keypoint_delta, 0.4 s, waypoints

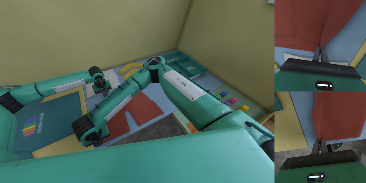R -186 551 99, 0 100 0, 89 0 45, 7. L -235 562 400, -1 100 0, -89 -1 -45, 6. Base. Head -8 52. Camera 583, 0 79 61, 100 0 0

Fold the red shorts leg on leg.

R520439511499498498490500494 L513470506489499495497501499 B500500500
